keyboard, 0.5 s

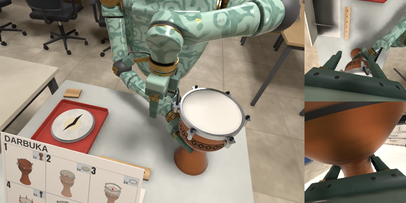R 204 602 371, 60 10 -79, -80 0 -60, 82. L 41 396 373, 1 100 0, 35 0 94, 79. Base. Camera 732, 4 72 69, 100 -5 0

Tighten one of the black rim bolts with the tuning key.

R> x10 L> d94 s19
